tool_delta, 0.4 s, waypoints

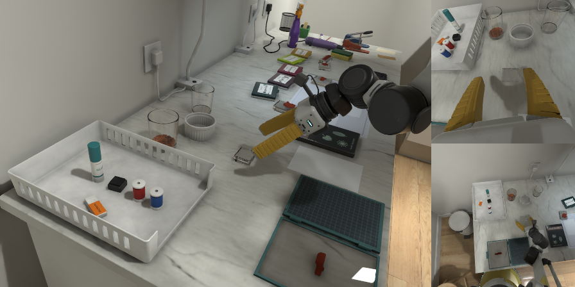R 145 435 677, -68 71 19, 27 0 96, 89. Camera 509, 5 55 83, 100 -9 0

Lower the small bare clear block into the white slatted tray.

R503509510493500507499
